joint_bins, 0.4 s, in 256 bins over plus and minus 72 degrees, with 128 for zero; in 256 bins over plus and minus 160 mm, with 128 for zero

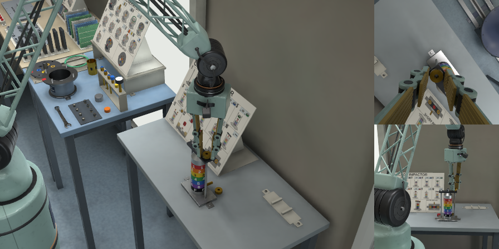R joints 25 25 114 0 41 -69, 625 -271 1086, 0 0 -100, -70 71 0, 32. Torso joints 152. Camera 6 -1200 2047, 40 68 -61, 86 -51 0

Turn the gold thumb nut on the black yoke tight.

128 128 128 128 128 66 47 128
